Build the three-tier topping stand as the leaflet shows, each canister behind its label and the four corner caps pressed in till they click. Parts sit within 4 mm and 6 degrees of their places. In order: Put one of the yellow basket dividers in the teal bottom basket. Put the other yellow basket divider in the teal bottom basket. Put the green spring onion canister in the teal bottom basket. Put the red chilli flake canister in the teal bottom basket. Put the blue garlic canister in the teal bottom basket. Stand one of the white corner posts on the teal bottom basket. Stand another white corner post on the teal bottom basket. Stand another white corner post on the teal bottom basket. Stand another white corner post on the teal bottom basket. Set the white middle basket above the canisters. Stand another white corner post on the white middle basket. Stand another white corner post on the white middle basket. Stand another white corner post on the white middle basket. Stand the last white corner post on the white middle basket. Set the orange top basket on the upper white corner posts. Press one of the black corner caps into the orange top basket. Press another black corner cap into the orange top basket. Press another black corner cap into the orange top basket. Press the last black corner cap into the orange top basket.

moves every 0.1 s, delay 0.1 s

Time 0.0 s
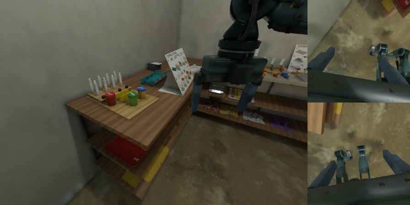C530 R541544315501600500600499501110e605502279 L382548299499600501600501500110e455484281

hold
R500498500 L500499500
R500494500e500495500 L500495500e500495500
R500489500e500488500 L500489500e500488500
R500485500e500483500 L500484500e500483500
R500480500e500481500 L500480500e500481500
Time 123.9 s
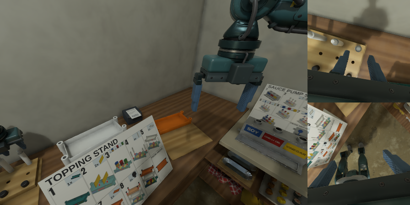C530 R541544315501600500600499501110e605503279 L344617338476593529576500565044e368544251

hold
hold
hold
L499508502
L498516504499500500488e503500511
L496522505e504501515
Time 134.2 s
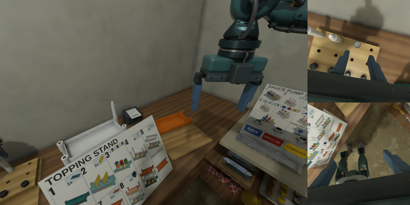C530 R541544315501600500600499501110e605503279 L332620329476593529577500564044e367543246

L487534514
L492532511
L495524509
L498513505
hold
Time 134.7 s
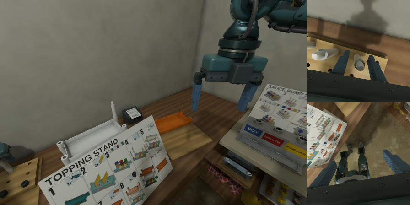C530 R541544315501600500600499501110e605503279 L327633333476593529577500564044e370548258

hold
hold
L500503501499499500488
L499505501499499500460
L499504501500500500460
L500501501500500500466
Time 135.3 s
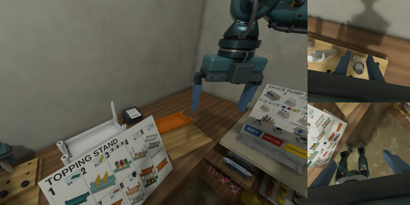C530 R541544315501600500600499501110e605503279 L327635334476593528576500565029e371548260

hold
L500500500
hold
L500498500
L500488500
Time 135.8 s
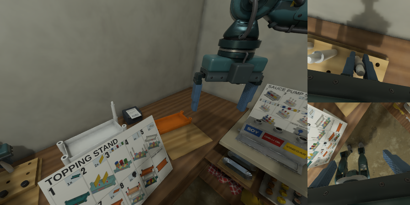C530 R541544315501600500600499501110e605503279 L327635334476593528576500565018e371548260

L502477501
L513468504500501500500
L525463507500503500500
L534465510500504500500
L541470512500505500500
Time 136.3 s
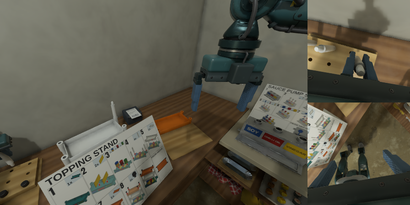C530 R541544315501600500600499501110e605503279 L336618337477593529578500562018e368543252

L544472514500505500500
L544473513500505500500e502490502
L544472513500505500500
L544472513500505499500
L544474513499505499500
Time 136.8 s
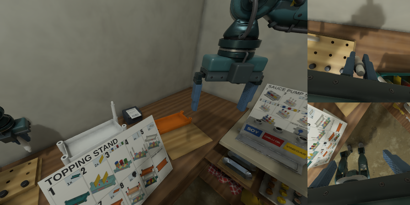C530 R541544315501600500600499501110e605502279 L360602344480593531584500554018e369538253

L545475513500505500500
L546477514500505500500
L547479514500505500500
L548481514500506500500e510487521
L549483514500506500500e512485522
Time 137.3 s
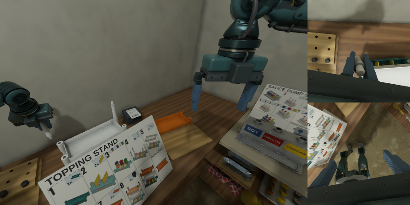C530 R541544315501600500600499501110e605502279 L386590352482593533589500546018e373533262

L549485514500505499500
L550488515500506499500
L551491515500506500500
L551492515500506500500e522488528
L551494515500506500500e524489528
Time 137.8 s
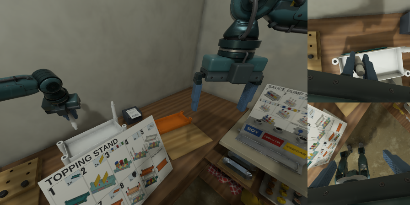C530 R541544315501600500600499501110e605502279 L414584360486593535593500536018e382527277

L551497514500506500500e526492528
L551499515500506500500e528494527
L551501515500506499500e530497527
L552501515500505499500e532498526
L551502515501506500500e534498524
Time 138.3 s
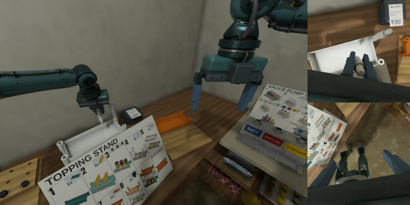C530 R541544315501600500600499501110e605503279 L439584368490593535596500527018e395524289

L548504514501506500500
L543506512500505500500
L528512507500503500500
L512517503
L503513501
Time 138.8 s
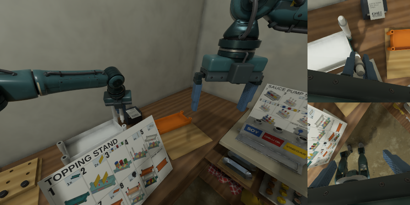C530 R541544315501600500600499501110e605503279 L460589374493593536598500519018e412526301

hold
hold
hold
L500501499
L500503498
L500507498499501499500
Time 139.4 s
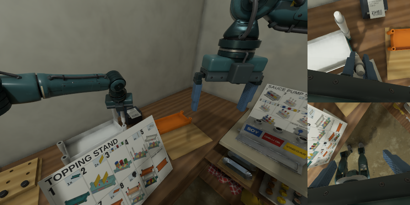C530 R541544315501600500600499501110e605503279 L461591373493593536598500519018e412527301

L500509499
L500510500500500500500
L500511500
L500507500
L500502500
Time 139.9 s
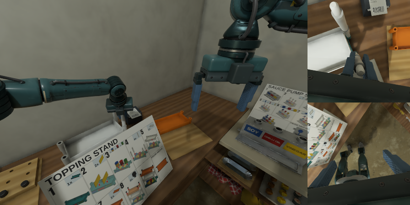C530 R541544315501600500600499501110e605503279 L461596373493593536598500518018e412529302

hold
hold
L500503500e501498500
L500505500500500500511
L500503500
L500502500
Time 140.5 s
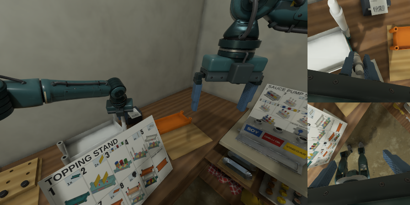C530 R541544315501600500600499501110e605503279 L461597373494593536598500518029e412530302

hold
L500498499500500500515
L501488495
L500477489
L495469478
